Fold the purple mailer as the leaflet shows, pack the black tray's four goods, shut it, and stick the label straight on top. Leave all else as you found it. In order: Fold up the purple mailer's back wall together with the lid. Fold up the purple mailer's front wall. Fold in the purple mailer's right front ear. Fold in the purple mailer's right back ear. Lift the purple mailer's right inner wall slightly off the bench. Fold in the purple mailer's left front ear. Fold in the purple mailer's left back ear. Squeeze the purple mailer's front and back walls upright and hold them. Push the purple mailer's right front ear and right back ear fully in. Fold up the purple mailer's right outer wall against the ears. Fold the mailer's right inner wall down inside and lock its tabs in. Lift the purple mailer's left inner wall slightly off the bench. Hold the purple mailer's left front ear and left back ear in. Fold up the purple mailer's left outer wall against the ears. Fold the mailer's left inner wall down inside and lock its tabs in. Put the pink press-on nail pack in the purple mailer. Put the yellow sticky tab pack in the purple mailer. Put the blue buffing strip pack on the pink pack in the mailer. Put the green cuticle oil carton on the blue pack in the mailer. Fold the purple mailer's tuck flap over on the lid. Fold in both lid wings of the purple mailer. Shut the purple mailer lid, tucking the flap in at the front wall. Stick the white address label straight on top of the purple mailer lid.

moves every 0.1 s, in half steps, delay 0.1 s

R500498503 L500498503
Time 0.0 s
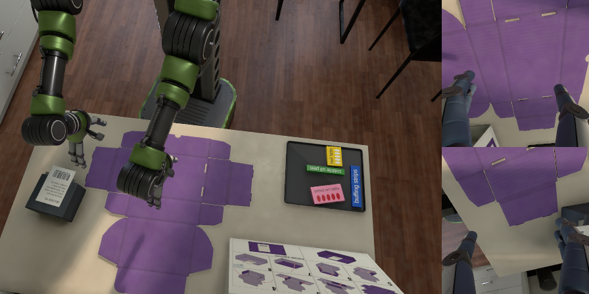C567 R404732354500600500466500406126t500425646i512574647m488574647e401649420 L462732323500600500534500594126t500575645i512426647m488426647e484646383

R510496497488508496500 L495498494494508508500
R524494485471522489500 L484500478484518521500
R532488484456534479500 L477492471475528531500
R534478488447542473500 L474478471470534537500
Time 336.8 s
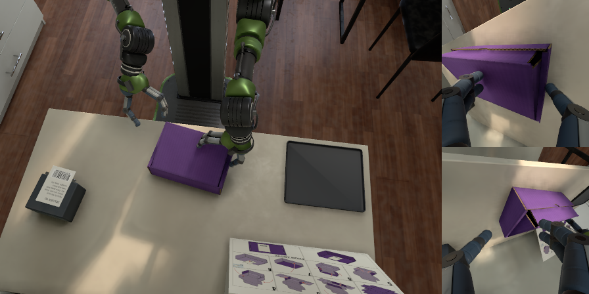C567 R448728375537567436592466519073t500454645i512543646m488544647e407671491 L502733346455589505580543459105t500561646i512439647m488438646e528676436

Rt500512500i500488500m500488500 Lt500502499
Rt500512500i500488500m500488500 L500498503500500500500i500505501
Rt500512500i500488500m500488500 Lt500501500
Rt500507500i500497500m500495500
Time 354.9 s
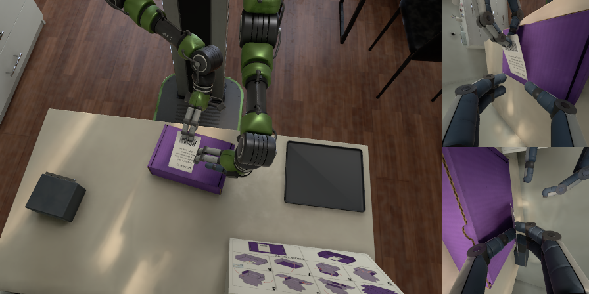C567 R479729359474545414487411457000t500494644i512506646m488506646e428676456 L486720335424560526557580480030t500524646i512477647m488477646e526668411

R502512507542500487500 L406534532
L425540527
L451542519
L474540511
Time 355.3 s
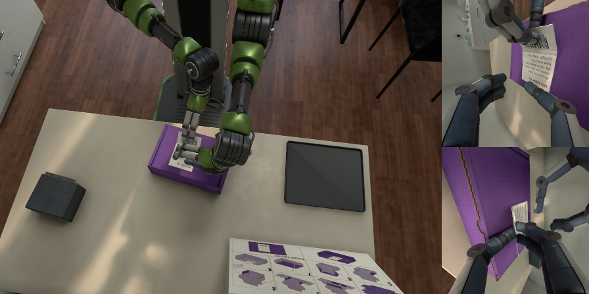C567 R480731359477561424482420442000t500494644i512506646m488506646e430676453 L474725339423559527555581481030t500524646i512477647m488477646e523669413

L491538506
L498536503
L500528503
hold
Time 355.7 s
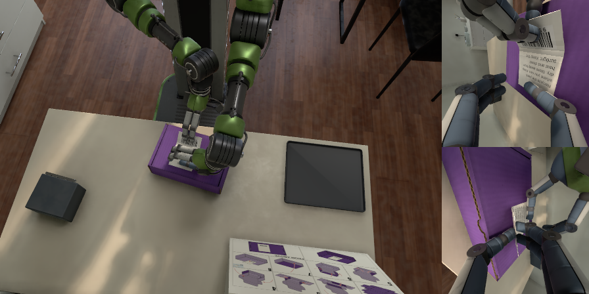C567 R480731359477561424482421442000t500494644i512506646m488506646e430676453 L472731340423558527555581481026t500520644i512477647m488477646e522668412

Lt500507502
Lt500510502
Lt500512502
Lt500513503
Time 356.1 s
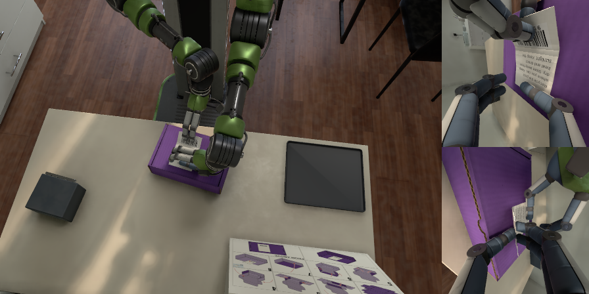C567 R480731360477561424482421442000t500494644i512506646m488506646e430676453 L473732340424559526556580480022t500516643i512477647m488477646e522668412

Lt500515503
Lt500516503
Rt500515492i500485492m500485492 Lt500517504
Rt500505498i500495498m500495498 Lt500519504
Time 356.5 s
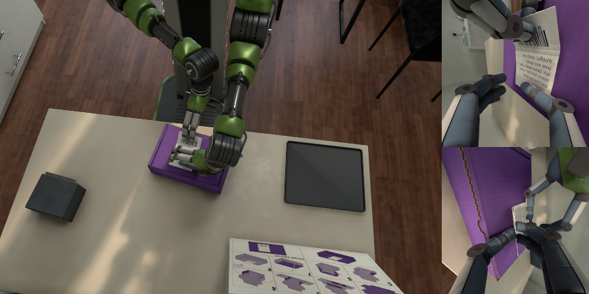C567 R480731360477561424482421442000t500494644i512506646m488506646e430676453 L472731340424559526556580480023t500517643i512477647m488477646e522668412

Rt500499500i500501500m500501500 Lt500520504
Rt500498500i500502500m500502500 Lt500521504
Rt500497500i500503500m500503500 Lt500522503
Rt500496500i500504500m500504500 Lt500523503
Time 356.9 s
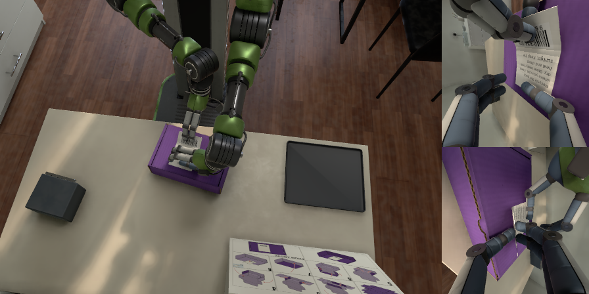C567 R480731360477561424482421442000t500493644i512508646m488507646e430676453 L472731340424559526556581481025t500518644i512477647m488477646e522668412

Rt500489501i500509500m500509500 Lt500524503
Rt500487501i500509500 Lt500524504
Rt500487501m500507501 Lt500525504
Rt500491501 Lt500526504
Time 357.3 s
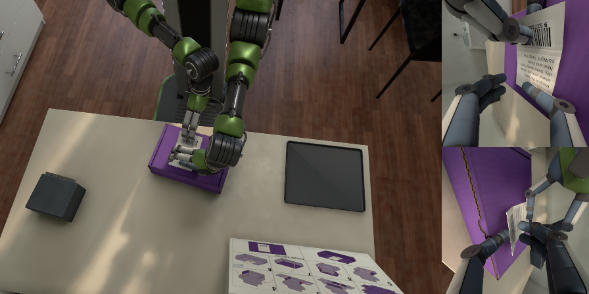C567 R480731360477561424482421442016t500483645i512516646m488515646e430676453 L472731340424559526556581481026t500520644i512477647m488477646e522668412

Rt500492501 Lt500527503
R500500503 Lt500527503
R501500506 Lt500528503
R502498511503500500500t500494502 Lt500529503
R504496521 Lt500530503
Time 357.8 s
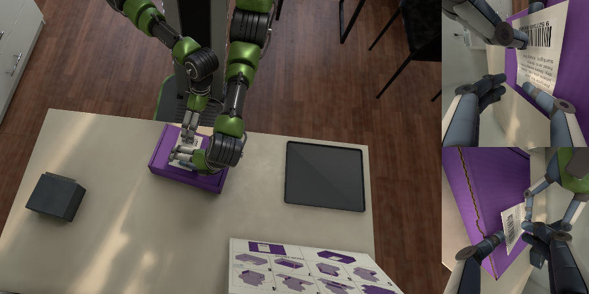C567 R480730359477561424482421442021t500479645i512518646m488518647e430676453 L472731340423559526556581481026t500520644i512477647m488477646e522668411

R505496536 Lt500531503
R505496551503500500500
R497494565504500498500t500496501 Lt500532503
R482490568506500499500t500497500 Lt500533503
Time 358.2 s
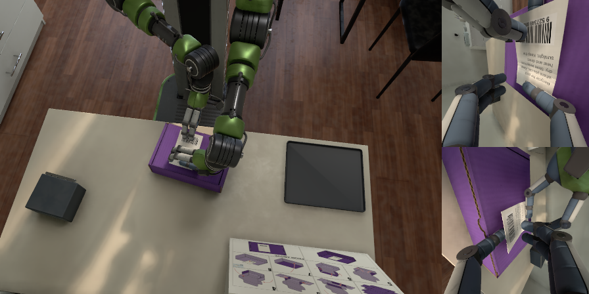C567 R480730364477561424481421442023t500478647i512518646m488518647e428676456 L472731340424559527556581481026t500520644i512477647m488477646e522668412

R453484560t500498500 Lt500534503
R426480542t500499499
R410482500503502500500t500503499 Lt500533502
R409488465503502500500t500504499 Lt500533502
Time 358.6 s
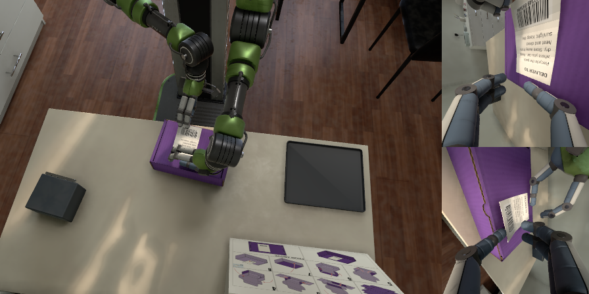C567 R473727372477563426481422440025t500476646i512518646m488518647e420677463 L472730340423559526555581481029t500523645i512477647m488477646e522668411

R433500450
R459512452t500503500 L500518503
R482524467 Lt500533501
R494530481
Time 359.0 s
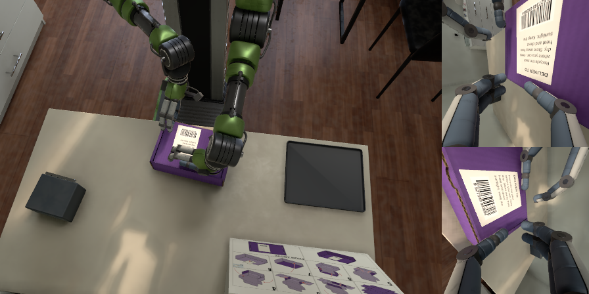C567 R462728365477564427481423439020t500481646i512518646m488518647e420677463 L472730340423559526555581481029t500523645i512477647m488477646e522668411

R499532492
R498530496
R500522497
hold
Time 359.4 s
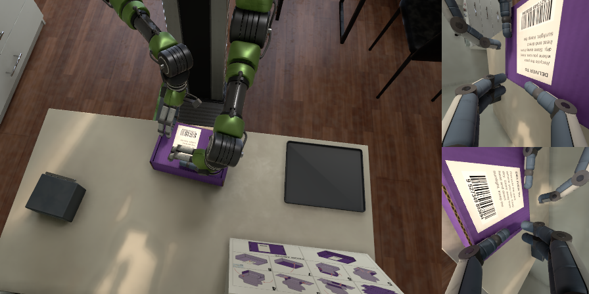C567 R462732364477564426481423439016t500485645i512518646m488518647e421677463 L472730340423559526555581481030t500524645i512477647m488477646e522668411

Rt500494502 Lt500533501
Rt500492502
Rt500491502
Rt500490503 Lt500532501
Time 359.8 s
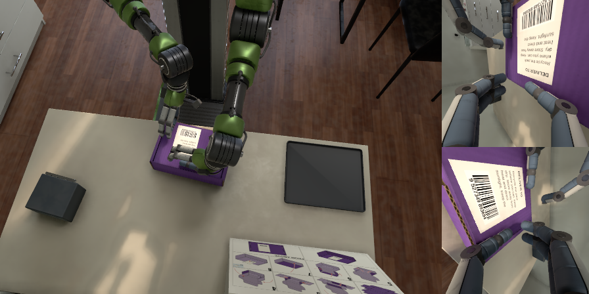C567 R462732364477564427480423439014t500487644i512518646m488518647e421677462 L472730340423559526555581480030t500524645i512477647m488477646e522668411

Rt500488503
Rt500487503
Rt500487503 L500518503
Rt500486504 L500508503
Rt500485504 L502494504
Rt500484504 L502486507t500530501
